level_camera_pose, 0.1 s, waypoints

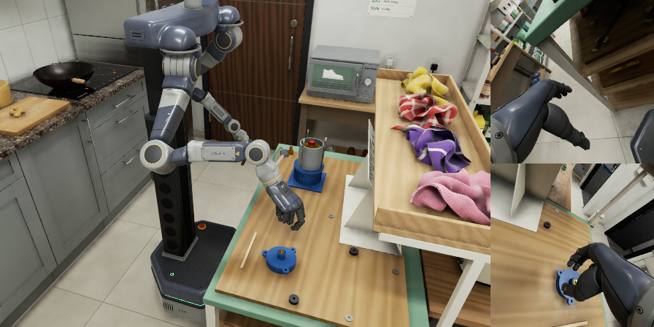R 143 727 833, 0 100 0, 77 0 -63, 34, tips 15 22 125, 24 72 125, 6 71 125, -10 40 66, -22 39 59. L 63 986 1572, 0 100 0, -100 0 1, 96, tips 15 12 123, 21 -106 124, 4 -106 125, -13 -107 122, -28 -104 102. Base. Camera 1655, 1 53 85, 100 -2 0
R536682458500600500577500437034t500500500i500500500m500500500r500500500l500500500 L516746643500600500400500501096t500500500i500500500m500500500r500500500l500500500 B500500500

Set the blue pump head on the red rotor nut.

R532687448499600500570500429034t500501500i500499500l500500499 L516746643500600500400500503096
